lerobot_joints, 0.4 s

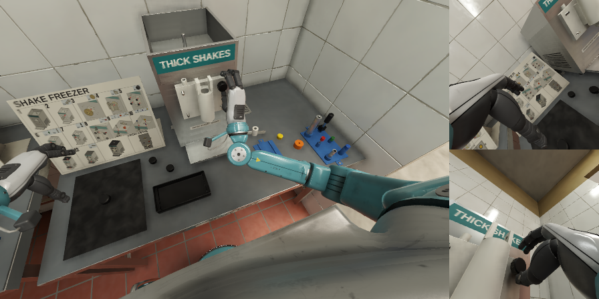R joints 29 29 -52 103 -92 -69 126, 566 -180 1042, 100 0 0, 0 -34 94, 44, tips 0 13 123, 24 71 125, 6 72 125. L joints 35 81 -44 140 25 -53 65, 448 279 968, 31 -5 -95, -94 16 -31, 96, tips 15 12 123, 21 -106 124, 4 -106 125. Torso joints 299. Base. Camera 139 -26 1343, 53 -20 -82, -35 -94 0
{"right_j1.pos": 29.2, "right_j2.pos": 28.8, "right_j3.pos": -52.4, "right_j4.pos": 102.5, "right_j5.pos": -91.6, "right_j6.pos": -68.8, "right_j7.pos": 125.9, "right_grip.pos": 46, "right_thumb_x.pos": 0.1, "right_thumb_y.pos": 12.7, "right_thumb_z.pos": 123.2, "right_index_x.pos": 24.3, "right_index_y.pos": 71.5, "right_index_z.pos": 125.3, "right_middle_x.pos": 6.4, "right_middle_y.pos": 71.7, "right_middle_z.pos": 124.9, "left_j1.pos": 35.0, "left_j2.pos": 81.3, "left_j3.pos": -43.7, "left_j4.pos": 140.4, "left_j5.pos": 24.5, "left_j6.pos": -52.9, "left_j7.pos": 65.2, "left_grip.pos": 100, "left_thumb_x.pos": 15.2, "left_thumb_y.pos": 12.0, "left_thumb_z.pos": 123.1, "left_index_x.pos": 21.2, "left_index_y.pos": -105.7, "left_index_z.pos": 124.2, "left_middle_x.pos": 4.1, "left_middle_y.pos": -106.2, "left_middle_z.pos": 125.3, "t1.pos": 299.3, "forward.pos": 0.0, "left.pos": 0.0, "turn_left.pos": 0.0}

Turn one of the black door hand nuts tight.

{"right_j1.pos": 29.4, "right_j2.pos": 28.4, "right_j3.pos": -52.5, "right_j4.pos": 102.4, "right_j5.pos": -91.6, "right_j6.pos": -68.8, "right_j7.pos": 125.9, "right_grip.pos": 44, "right_thumb_x.pos": 21.1, "right_thumb_y.pos": 15.3, "right_thumb_z.pos": 125.0, "right_index_x.pos": 24.2, "right_index_y.pos": 71.1, "right_index_z.pos": 125.3, "right_middle_x.pos": 6.4, "right_middle_y.pos": 71.8, "right_middle_z.pos": 124.9, "left_j1.pos": 35.0, "left_j2.pos": 81.3, "left_j3.pos": -43.8, "left_j4.pos": 140.3, "left_j5.pos": 24.5, "left_j6.pos": -52.8, "left_j7.pos": 65.2, "left_grip.pos": 100, "left_thumb_x.pos": 15.2, "left_thumb_y.pos": 12.0, "left_thumb_z.pos": 123.1, "left_index_x.pos": 21.2, "left_index_y.pos": -105.7, "left_index_z.pos": 124.2, "left_middle_x.pos": 4.1, "left_middle_y.pos": -106.2, "left_middle_z.pos": 125.3, "t1.pos": 299.5, "forward.pos": 0.1, "left.pos": 0.2, "turn_left.pos": 0.0}
